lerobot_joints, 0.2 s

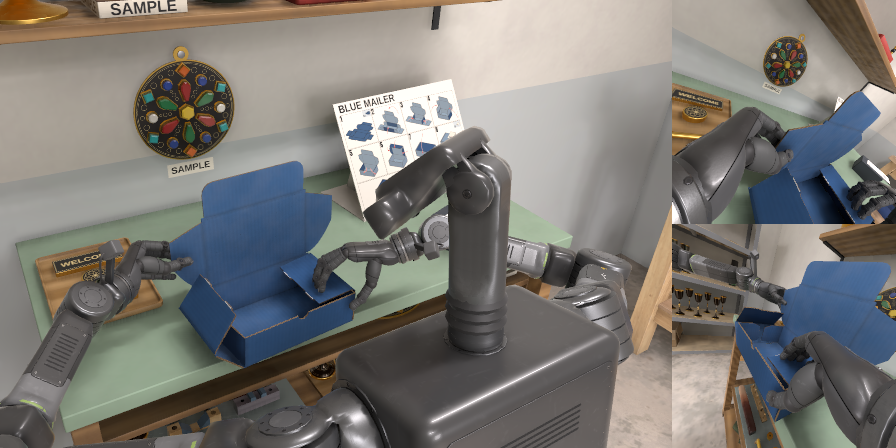R joints 63 57 -55 112 107 -37 -14, 480 -89 872, -3 59 -81, 59 67 46, 57, tips 17 11 124, 21 80 126, 5 87 126, -12 94 122, -27 87 109. L joints 76 59 -67 94 135 -22 15, 611 161 954, 4 -95 -30, -99 0 -13, 0, tips 15 -40 123, 21 -54 124, 5 -51 125, -13 -49 121, -28 -50 109. Torso joints 173. Base. Camera -300 414 1569, 73 -46 -51, -52 -86 4
{"right_j1.pos": 63.0, "right_j2.pos": 56.9, "right_j3.pos": -55.3, "right_j4.pos": 112.2, "right_j5.pos": 106.9, "right_j6.pos": -37.3, "right_j7.pos": -13.5, "right_grip.pos": 60, "right_thumb_x.pos": 16.8, "right_thumb_y.pos": 11.2, "right_thumb_z.pos": 124.4, "right_index_x.pos": 21.0, "right_index_y.pos": 79.9, "right_index_z.pos": 125.5, "right_middle_x.pos": 5.0, "right_middle_y.pos": 87.2, "right_middle_z.pos": 125.5, "right_ring_x.pos": -12.3, "right_ring_y.pos": 94.3, "right_ring_z.pos": 121.9, "right_little_x.pos": -27.4, "right_little_y.pos": 86.5, "right_little_z.pos": 109.3, "left_j1.pos": 76.3, "left_j2.pos": 58.9, "left_j3.pos": -67.3, "left_j4.pos": 93.6, "left_j5.pos": 135.5, "left_j6.pos": -21.6, "left_j7.pos": 14.6, "left_grip.pos": 0, "left_thumb_x.pos": 15.2, "left_thumb_y.pos": -40.0, "left_thumb_z.pos": 123.4, "left_index_x.pos": 21.1, "left_index_y.pos": -53.6, "left_index_z.pos": 124.5, "left_middle_x.pos": 4.5, "left_middle_y.pos": -51.2, "left_middle_z.pos": 124.6, "left_ring_x.pos": -12.8, "left_ring_y.pos": -49.1, "left_ring_z.pos": 121.2, "left_little_x.pos": -27.7, "left_little_y.pos": -50.1, "left_little_z.pos": 109.1, "t1.pos": 173.4, "forward.pos": 0.0, "left.pos": 0.0, "turn_left.pos": 0.0}

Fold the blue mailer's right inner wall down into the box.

{"right_j1.pos": 65.2, "right_j2.pos": 56.8, "right_j3.pos": -56.2, "right_j4.pos": 112.0, "right_j5.pos": 105.6, "right_j6.pos": -40.3, "right_j7.pos": -11.5, "right_grip.pos": 90, "right_thumb_x.pos": 15.3, "right_thumb_y.pos": -2.8, "right_thumb_z.pos": 124.4, "right_index_x.pos": 21.0, "right_index_y.pos": 95.5, "right_index_z.pos": 125.5, "right_middle_x.pos": 3.9, "right_middle_y.pos": 103.0, "right_middle_z.pos": 124.6, "right_ring_x.pos": -12.2, "right_ring_y.pos": 106.2, "right_ring_z.pos": 121.9, "right_little_x.pos": -27.5, "right_little_y.pos": 96.8, "right_little_z.pos": 106.4, "left_j1.pos": 76.2, "left_j2.pos": 58.8, "left_j3.pos": -67.3, "left_j4.pos": 93.6, "left_j5.pos": 135.5, "left_j6.pos": -21.6, "left_j7.pos": 14.6, "left_grip.pos": 0, "left_thumb_x.pos": 14.2, "left_thumb_y.pos": -60.0, "left_thumb_z.pos": 114.5, "left_index_x.pos": 20.3, "left_index_y.pos": -43.3, "left_index_z.pos": 120.0, "left_middle_x.pos": 4.8, "left_middle_y.pos": -45.2, "left_middle_z.pos": 121.8, "left_ring_x.pos": -11.8, "left_ring_y.pos": -47.7, "left_ring_z.pos": 120.3, "left_little_x.pos": -27.7, "left_little_y.pos": -50.0, "left_little_z.pos": 109.1, "t1.pos": 173.3, "forward.pos": 0.1, "left.pos": 0.1, "turn_left.pos": 0.0}
